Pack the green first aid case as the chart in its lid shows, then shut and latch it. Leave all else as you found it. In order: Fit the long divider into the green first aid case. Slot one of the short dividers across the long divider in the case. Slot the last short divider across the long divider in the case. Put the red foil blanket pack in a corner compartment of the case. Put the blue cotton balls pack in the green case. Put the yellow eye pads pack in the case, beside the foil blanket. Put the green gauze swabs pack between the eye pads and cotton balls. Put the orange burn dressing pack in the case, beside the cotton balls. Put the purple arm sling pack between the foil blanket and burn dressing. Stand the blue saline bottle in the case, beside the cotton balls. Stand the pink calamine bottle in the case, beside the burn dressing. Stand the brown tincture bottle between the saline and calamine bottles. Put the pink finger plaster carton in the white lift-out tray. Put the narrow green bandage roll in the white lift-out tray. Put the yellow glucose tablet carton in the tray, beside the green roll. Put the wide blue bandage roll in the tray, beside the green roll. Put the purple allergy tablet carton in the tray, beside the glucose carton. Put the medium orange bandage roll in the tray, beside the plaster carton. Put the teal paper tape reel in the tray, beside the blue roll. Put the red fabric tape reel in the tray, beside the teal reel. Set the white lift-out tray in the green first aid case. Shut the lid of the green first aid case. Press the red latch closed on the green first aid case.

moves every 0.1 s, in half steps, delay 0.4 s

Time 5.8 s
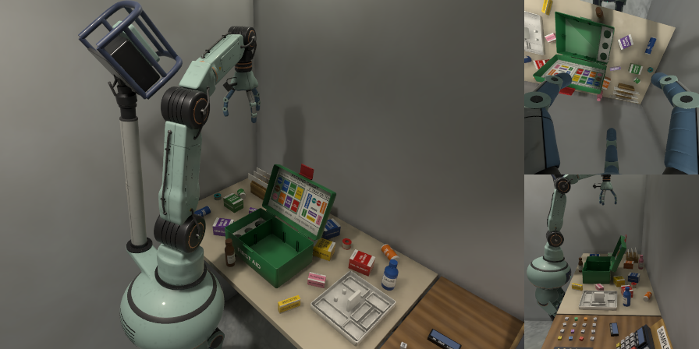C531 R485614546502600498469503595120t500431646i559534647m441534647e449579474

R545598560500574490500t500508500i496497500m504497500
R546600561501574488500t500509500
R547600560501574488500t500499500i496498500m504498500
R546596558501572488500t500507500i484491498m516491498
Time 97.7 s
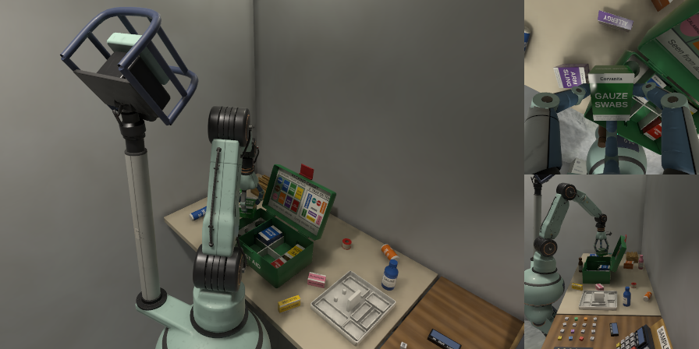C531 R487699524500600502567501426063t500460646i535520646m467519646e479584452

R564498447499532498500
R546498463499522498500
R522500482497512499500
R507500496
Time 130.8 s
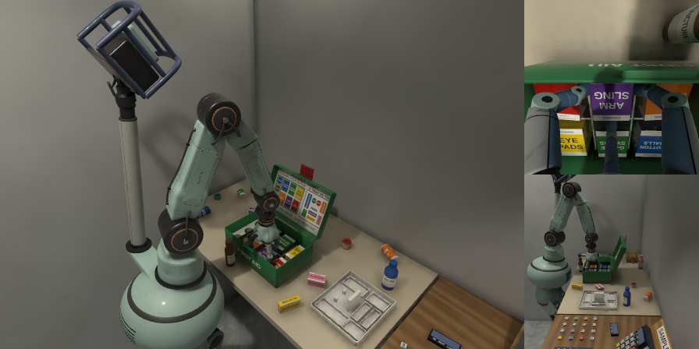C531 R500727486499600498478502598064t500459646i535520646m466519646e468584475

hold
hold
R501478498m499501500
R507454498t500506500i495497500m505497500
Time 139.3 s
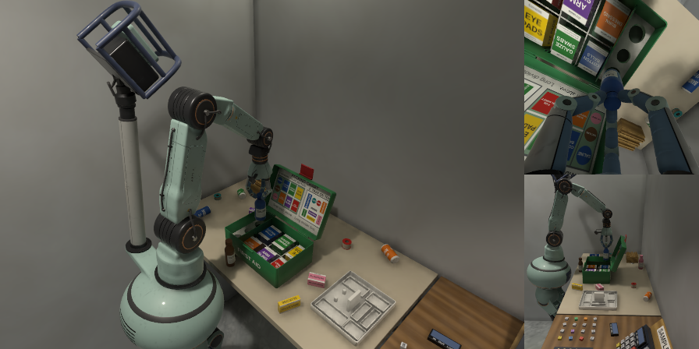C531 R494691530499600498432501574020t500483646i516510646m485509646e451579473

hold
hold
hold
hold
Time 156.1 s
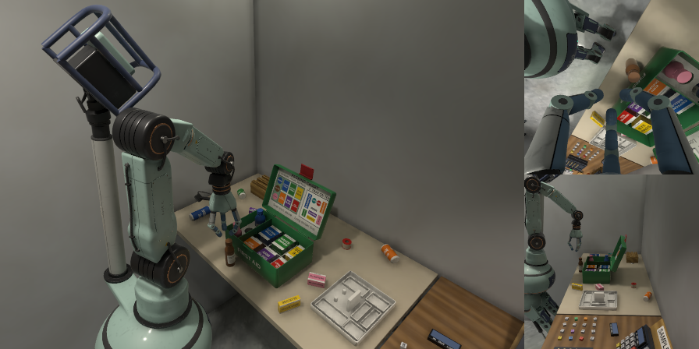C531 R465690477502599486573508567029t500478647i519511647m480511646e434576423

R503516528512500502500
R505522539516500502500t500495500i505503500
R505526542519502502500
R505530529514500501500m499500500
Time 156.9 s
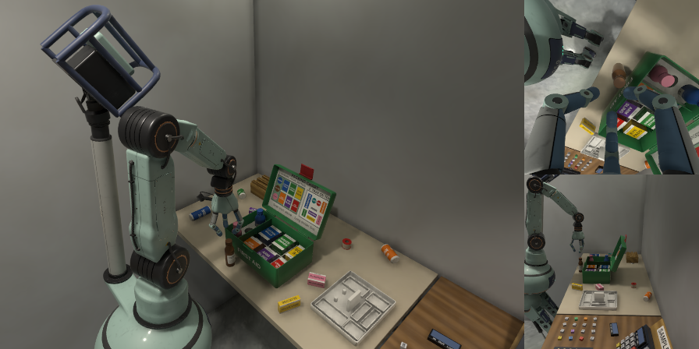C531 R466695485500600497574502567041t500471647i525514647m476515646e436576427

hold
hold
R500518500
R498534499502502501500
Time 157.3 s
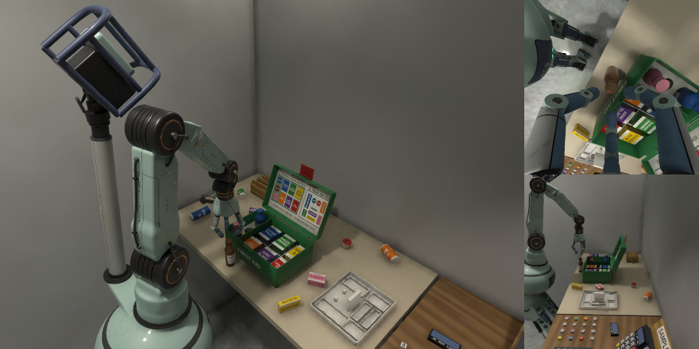C531 R466699487500600500573500568042t500471647i525514647m475514646e438576430

R499540502
R499540502500500500500t500501500i499500500m501500500
R500538500t500505498i494497498m505497498
R500532500t500501500i499500500m501500500
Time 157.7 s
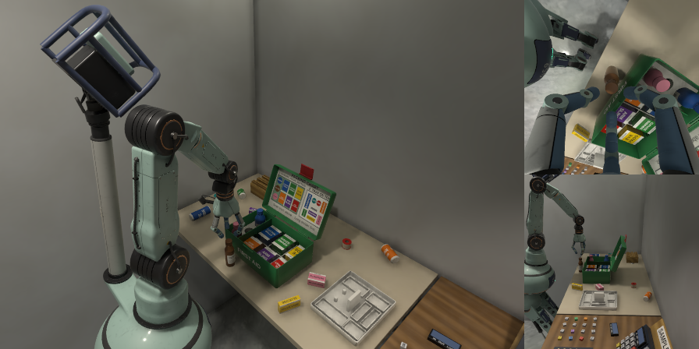C531 R466701487500600500574500568042t500471647i525514647m475514646e439577433

R500518500t500505499i494496498m506497498
Rt500498501i501501501m498501501
Rt500503499i496497499m504497499
Rt500503501i498499501m502499501
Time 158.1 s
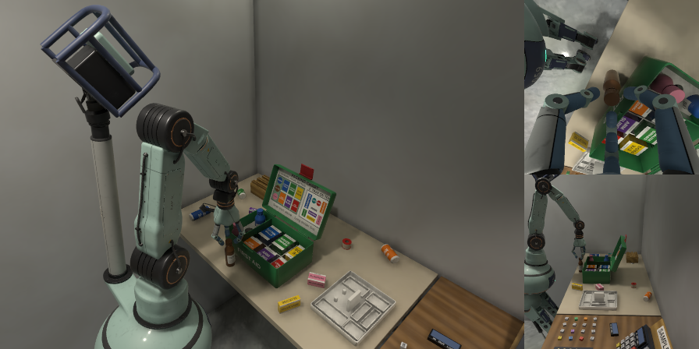C531 R466710487500600500574500567036t500474646i522513646m477513646e443579440

Ri497498501
Rt500503501i497499501m502499501
Rt500505500i496498500m503498500
Rt500505500i495497500m504498500
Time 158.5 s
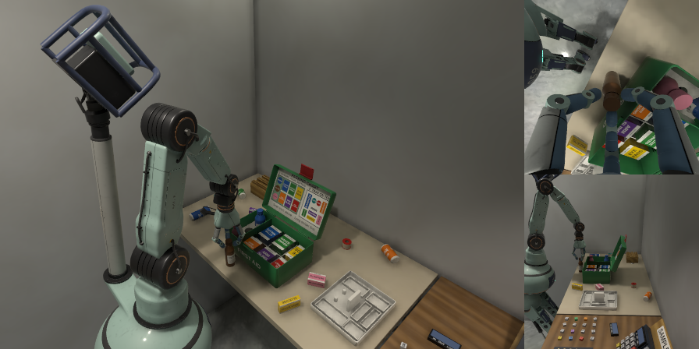C531 R466711487500600500574500567034t500474646i521512646m479513646e443579440

Rt500505500m504498500
Rt500502499i497498499m502499499
Rt500507497i491495495m508495496
Rt500511494i485491491m514491492
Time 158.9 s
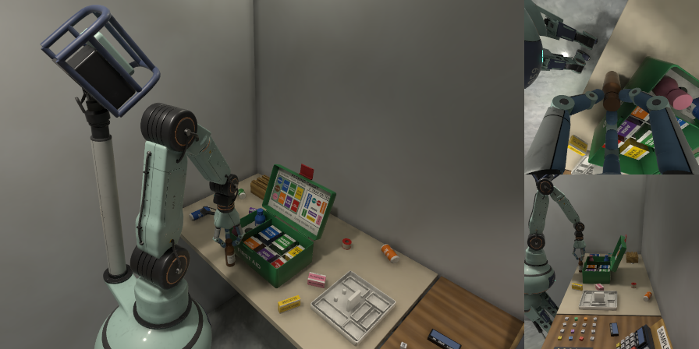C531 R466711487500600500574500567024t500480647i517510647m482510646e443579440

Rt500513493i484490490m516490491
Ri485491491
Rt500512494
hold
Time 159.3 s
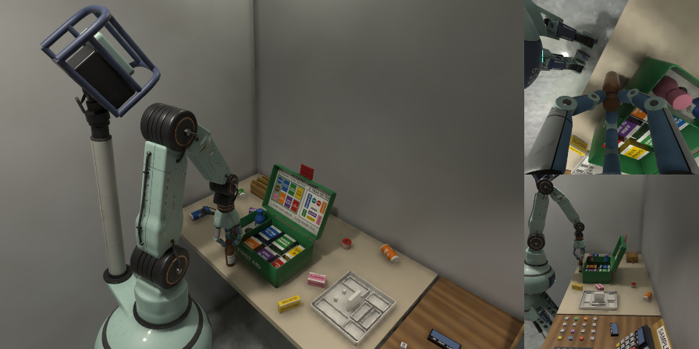C531 R466711487500600500574500567020t500482647i515509646m484510646e443579440

hold
R500478500
R500454500
R500434500
R500420500
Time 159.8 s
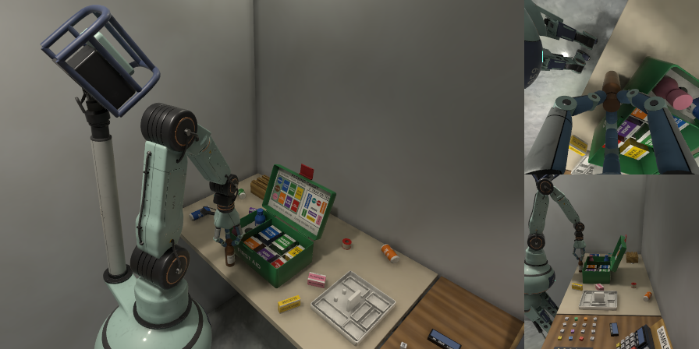C531 R466711487500600500574500567020t500483646i515509646m484509646e443579440

R502402504
R506396512
R519406538
R533430567497500500500
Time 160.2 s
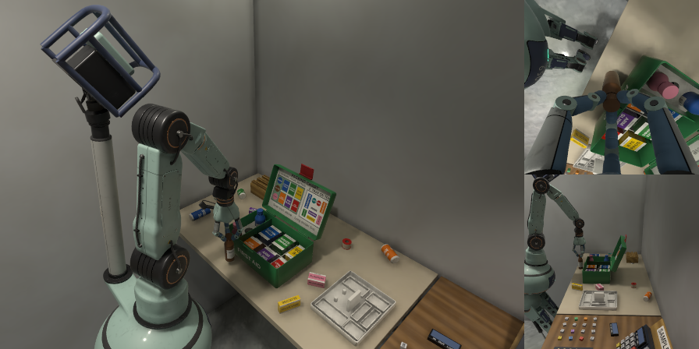C531 R466700487500600500574500567020t500483646i515509646m484509646e437576429

R545464592
R550490604
R551502607
R545510597
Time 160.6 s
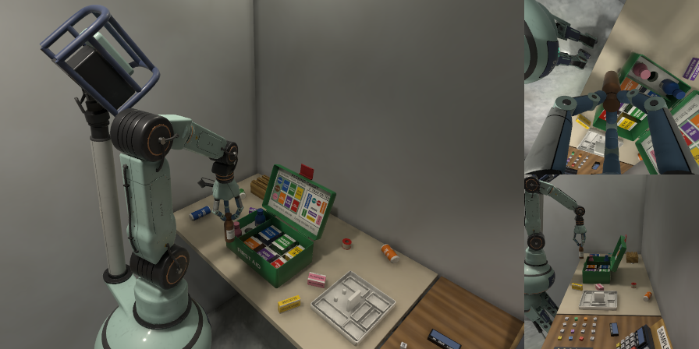C531 R469679493500600500574500567020t500483646i515509646m484509646e435576426

R530534565501498498500
R513560528
R504570508501500498500
R502566501
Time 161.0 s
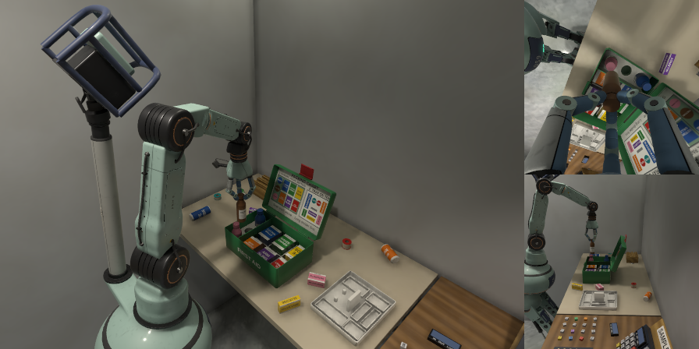C531 R480676515500600498574501567020t500483646i515509646m484509646e446581446

R500556500
R498544499
R500524497
R501508498
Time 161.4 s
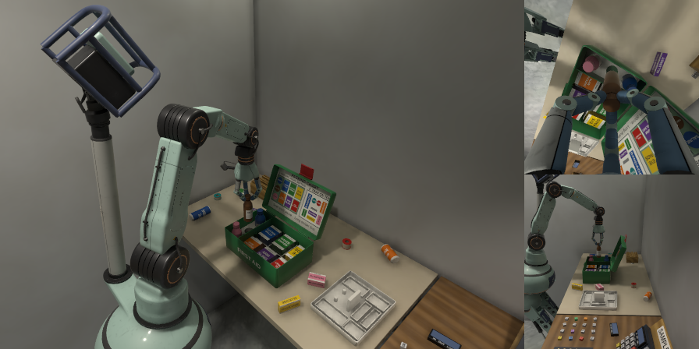C531 R483687521500600498573501568020t500483646i515509646m484509646e449584453

R500500500
hold
hold
hold
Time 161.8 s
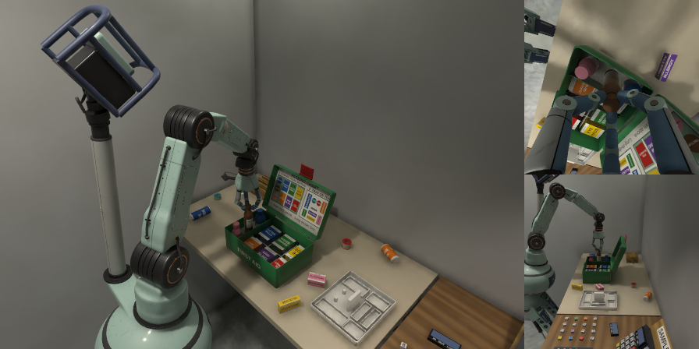C531 R483697521500600499573501568020t500483646i515509646m484509646e451586457

hold
R500504497501500498500
R501510496502500497500
R500516497
R501524498
R500534500
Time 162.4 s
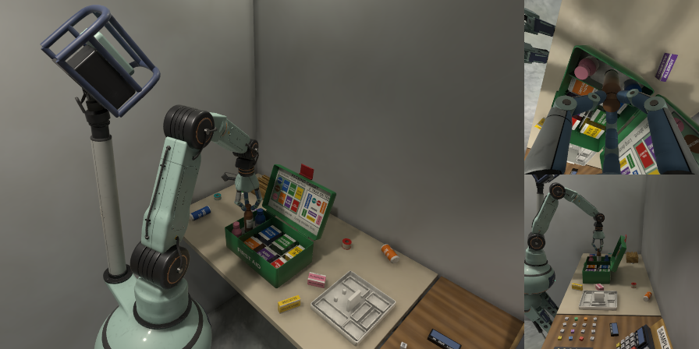C531 R483697521500600499573501568020t500483646i515509646m484509646e451586457

R502540501
R500542500
R500536500
R500522500
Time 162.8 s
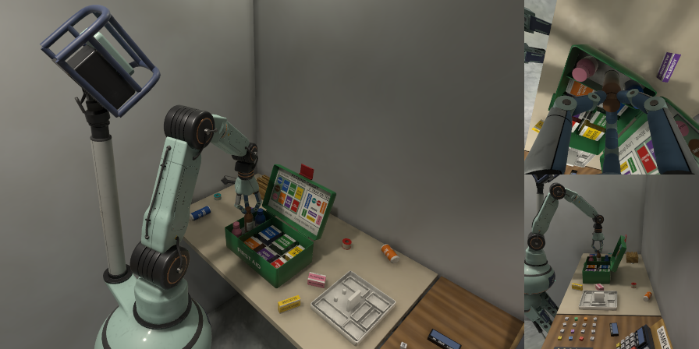C531 R483701521502600500573499568020t500483646i515509646m484509646e451586458

R500506500501500498500
hold
hold
hold
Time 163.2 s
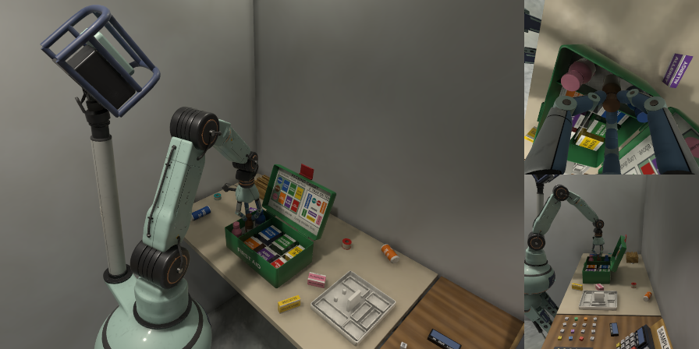C531 R483710521502600500573499568020t500483646i515509646m484509646e454589462

Rt500506498i492496496m508495496
Rt500499500i499500500m501500500
Rt500498500i502501500m498501500
Rt500498500m498501500
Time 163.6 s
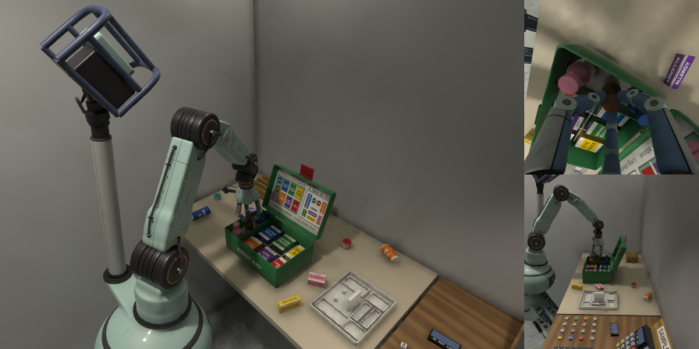C531 R483710521502600500573498568020t500483646i515509646m484509646e454589462

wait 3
Rm501500500
hold
hold
R501476498
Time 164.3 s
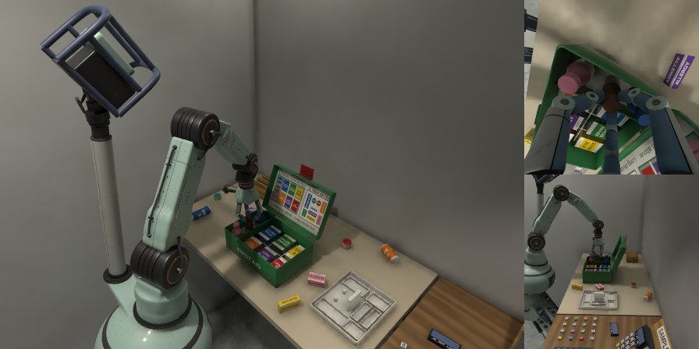C531 R483710521502600500573498568025t500480646i517510646m481511646e454589462

R508454493500502500500t500495500i505503500m496502500
R533460468500514500500t500483500i516509500m485508500
R560480443499528502500t500483500
R581494427499536502500
R589500420500538500500
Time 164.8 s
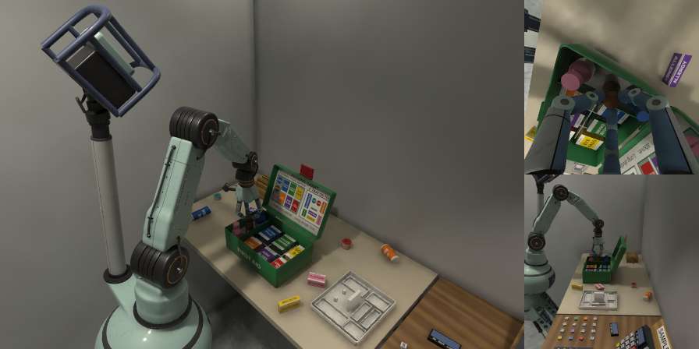C531 R484705520502600500574498567026t500479646i518510646m482511646e452587459

R589504417500538500500
R589506417500538500500
R592508417500538500500
R590506418498538499500
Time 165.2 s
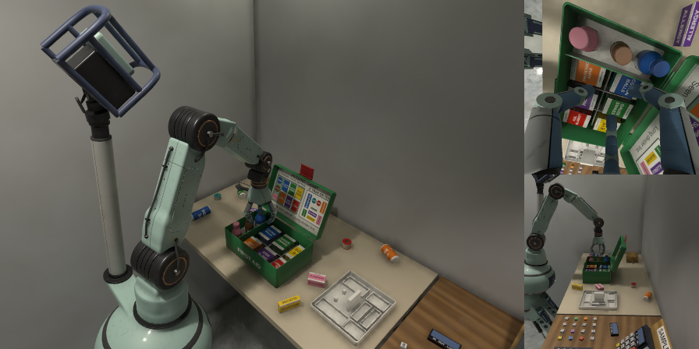C531 R497703507501600500587499550058t500463646i532519646m468518646e455586454

R589506417498538499500
R589506417498538499500
R592506417498540499500
R588514422498540499500
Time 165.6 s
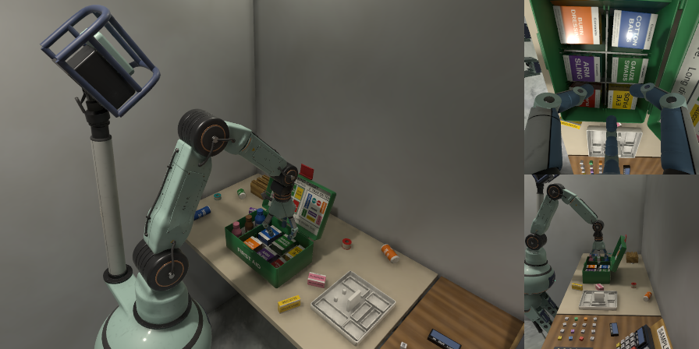C531 R520704487500600500598499519060t500462646i533519646m467519646e463587448

R562544444500538500500
R535572469500536500500
R513570487498524499500
R502554497498512499500
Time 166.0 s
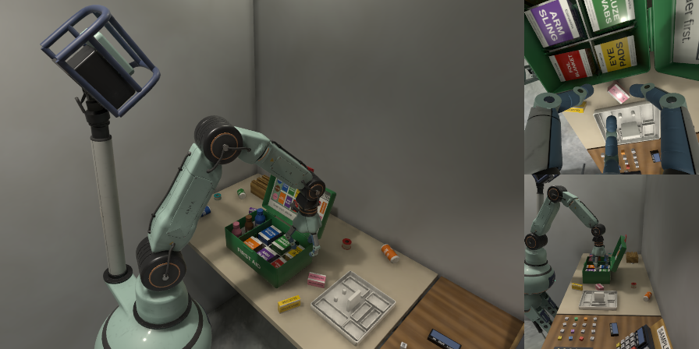C531 R539706468500600500599500489060t500462646i533519646m467519646e474591444

R499528502
hold
R500500500
hold
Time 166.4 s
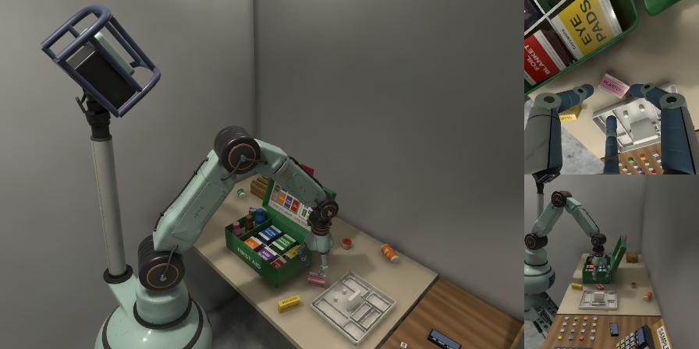C531 R544719464500600500596500471060t500462646i533519646m467519646e482596445

hold
R500516500
R498534499
R497542500
R499542502
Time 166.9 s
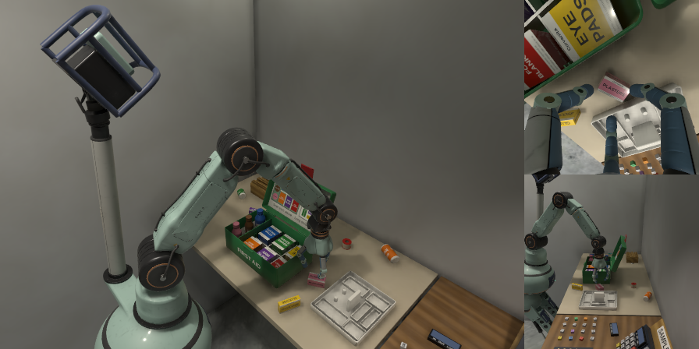C531 R544721464500600500596500470060t500462646i533519646m467519646e484598445

R500538500t500504499i496497499m505497499
R500532500t500502500i498499500m502499500
R500518500t500503500i496498500m504498500
R500506500t500499501i501501501m499500501
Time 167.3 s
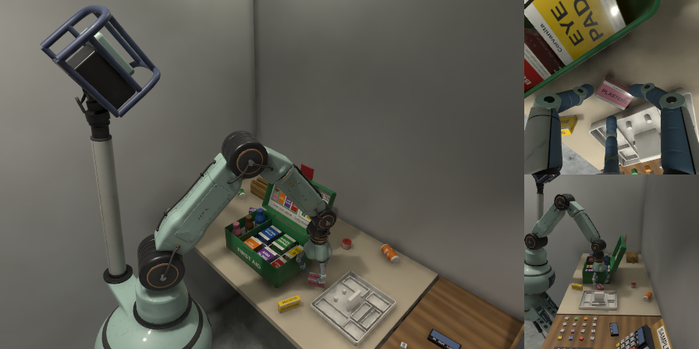C531 R543728464500600500596500471060t500462646i533519646m467519646e486601446

Rt500500501i500500501
Rt500504500i496498500m504498500
Rt500505500
Rt500506500i495497500
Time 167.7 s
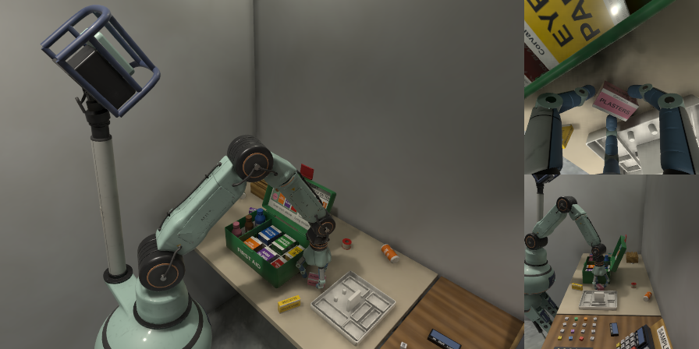C531 R544734464500600500596500471054t500465646i530517646m470517646e490604448

Rt500505500i496497500m504498500
Rt500505500i496497500m504498500
Rt500505500i496497500m504498500
Rt500502499i498499499m502499499
Rt500504498i494497498m506497498
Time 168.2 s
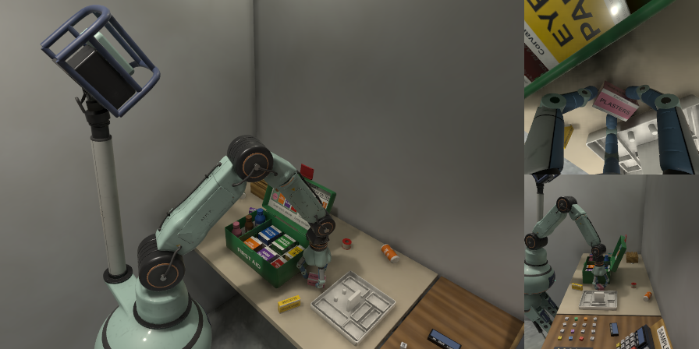C531 R543734464500600500596500471046t500469647i527516646m473515646e490604448

Rt500505498i492496497m507496497
Rm508496497
hold
hold
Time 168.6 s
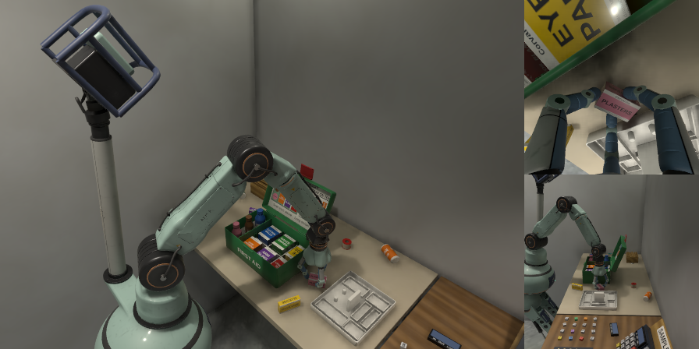C531 R543734464500600500596500471040t500473646i524514647m475514647e490604448

R503478500
R510456500500502500500
R537456499500510500500
R568464498500518500500
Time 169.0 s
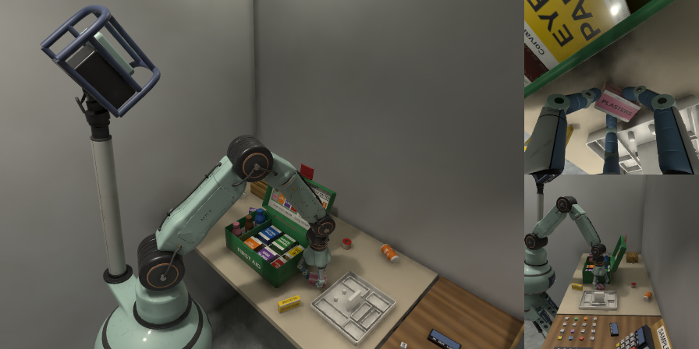C531 R543734464500600500596500471038t500474646i524513646m476514646e490604448

R594474498500526500500
R609478495500530500500i492497497
R613480483500532500500
R610484465501534498500
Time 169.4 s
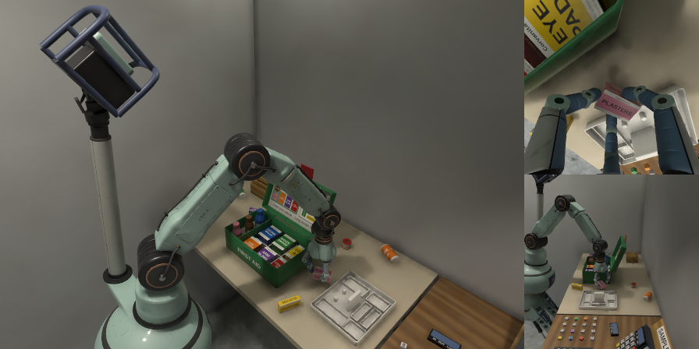C531 R551725464500600500593500464038t500474646i524513646m476514646e490603446

R597490442501534498500
R583498428501530498500
R567510428501528498500
R547524440500522500500
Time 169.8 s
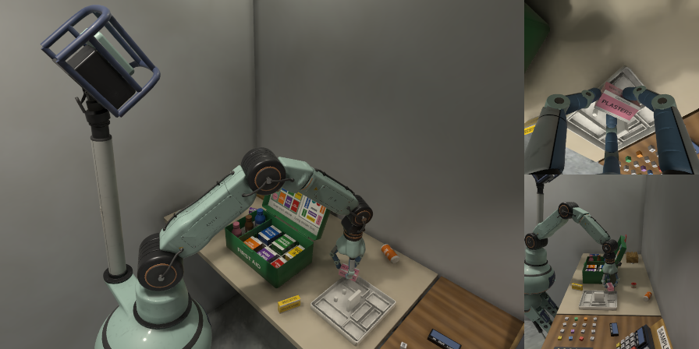C531 R573721461499600500583501445038t500474646i524513646m476514646e498612445

R529536464498512499500
R510538487
R502522497
R500508500
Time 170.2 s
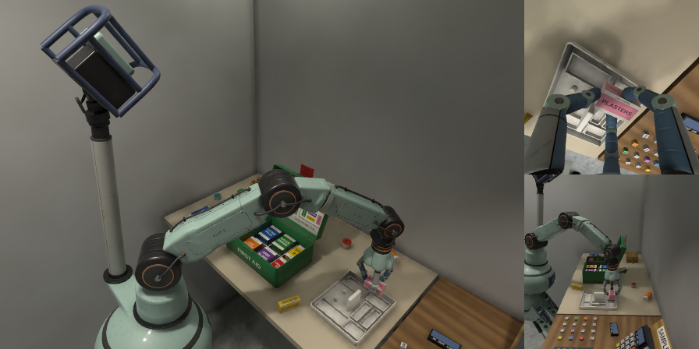C531 R590722446499600501569501427038t500474646i523513646m476514646e509625437

hold
hold
hold
hold
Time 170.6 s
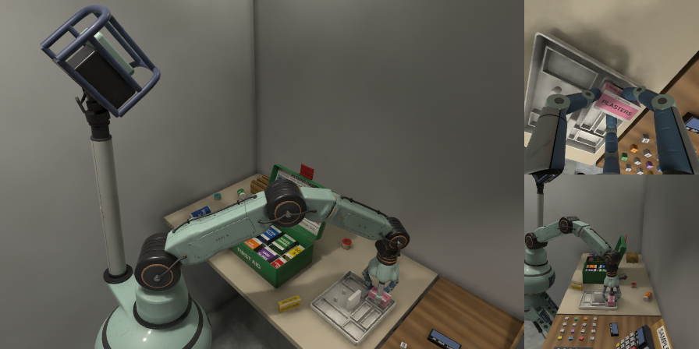C531 R592728443500600501566501425038t500474646i523513646m476514646e512631435

hold
R497502498501500498500
R497506495503500500500
R497510495i492498498m508498498
R498512499
R500514500
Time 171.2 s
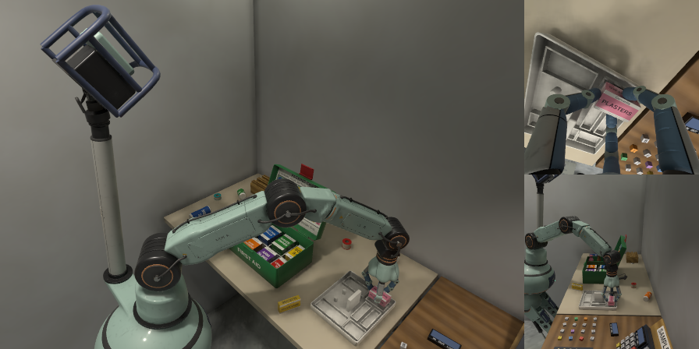C531 R592728443500600501566500425038t500474646i523513646m476514646e512631435

R500518500
hold
hold
R500500500
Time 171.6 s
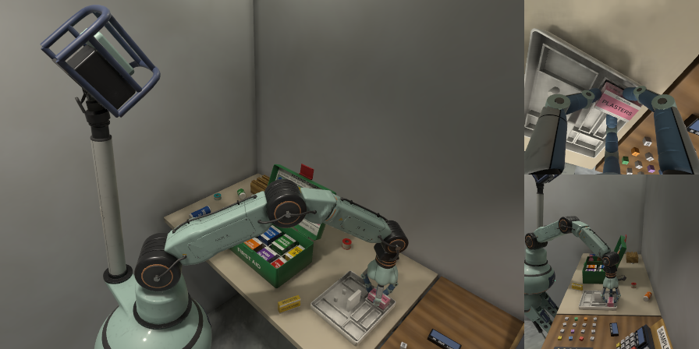C531 R591731442500600502566501425038t500474646i523514647m476514646e513631434

hold
Rt500503499i491497497m509497497
hold
hold
Rt500502500i495498499m504498499
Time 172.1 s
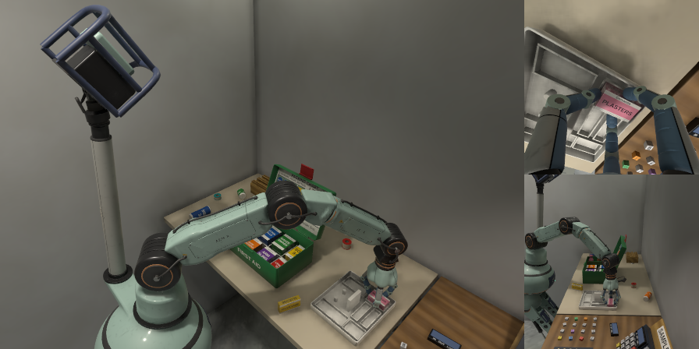C531 R591732442500600502566501425038t500475646i523514647m476514646e513632434

Rt500501500i500500501m500500501
Rt500498500i502501500m498501500
Rt500496500i503502500m497502500
Rt500496500i503502499m497502499
hold
Rt500498500m499500500
Ri501500500
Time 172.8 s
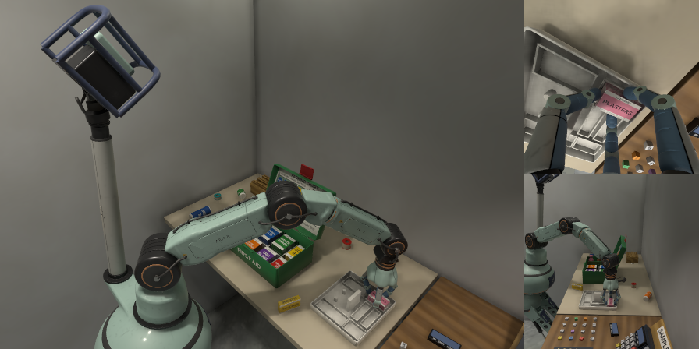C531 R591732442500600502566501425040t500474647i525515647m475515647e513632434

Rm501500500
Rm501500500
hold
hold
R497476500t500499500
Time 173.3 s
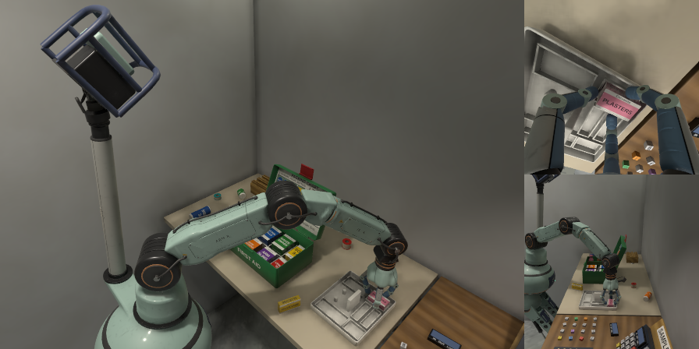C531 R591732442500600502566501425047t500469647i527516646m472516647e513632434

R492452504t500494500i505503500m495502500
R468442521503492500500t500494500
R440446540503484500500t500495500
R421448552503480500500i502501500m498501500
R407452559504478501500
R404454559505476504500
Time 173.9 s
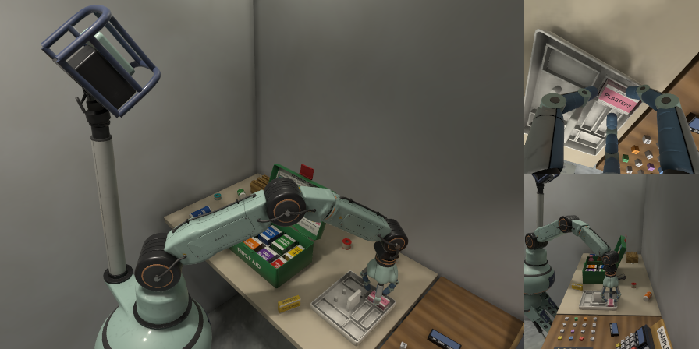C531 R590726443500600502567501426052t500466647i529517647m471517647e509625435

R403454561503476502500
R403454564504476501500
R403454564506476502500
R405456562506476502500
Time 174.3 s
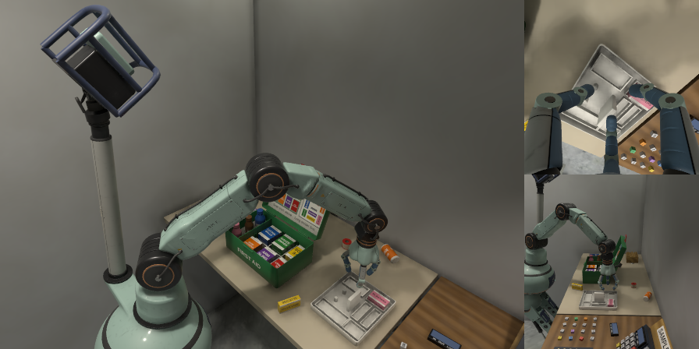C531 R572715455500600505578503437059t500463647i532519647m468518647e495607440

R406456561504474501500
R406454561504476501500
R405454562504476501500
R406456561504476501500
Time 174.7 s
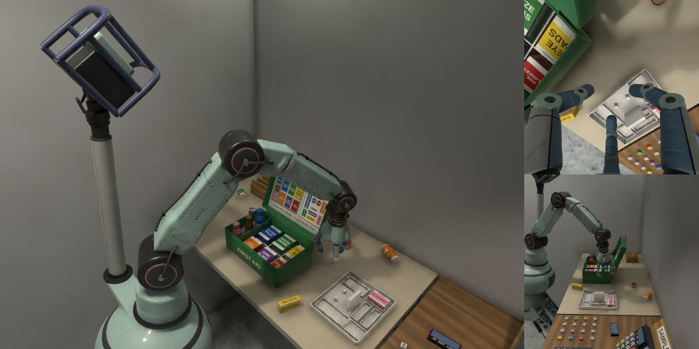C531 R551704468499600508588505453059t500463647i532519647m468519647e479594443

R405454562504476501500
R407454562506476502500
R406454563507476501500
R405456562506476499500
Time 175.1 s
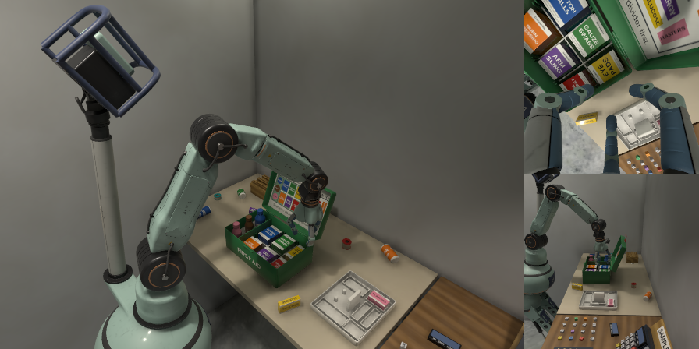C531 R530695482498599511595505470059t500463647i532519647m468519647e462585443

R406456561506476499500
R407456562506476499500
R409460566506476499500
R415472575506474499500
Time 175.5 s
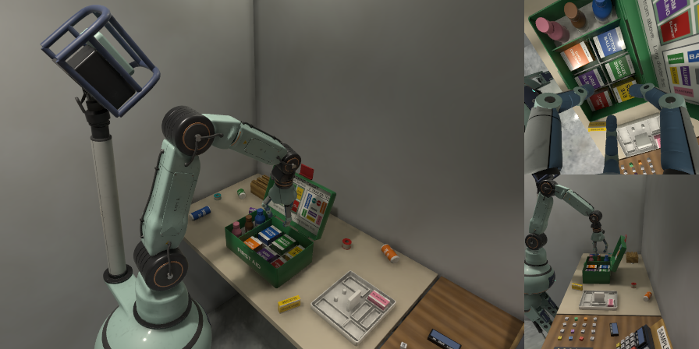C531 R511686494497599514599505486059t500463647i532519647m468519647e452581440

R422484589506472499500
R440506598508472499500
R454528606508472499500
R470546612507474498500
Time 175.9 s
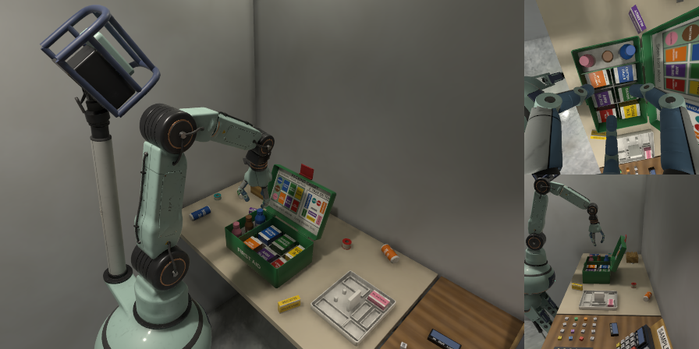C531 R488676510496599517600503507059t500463647i532519647m468519647e442578437

R484556610507476498500
R493562609508476496500
R494564607508476496500
R494564607508476496500
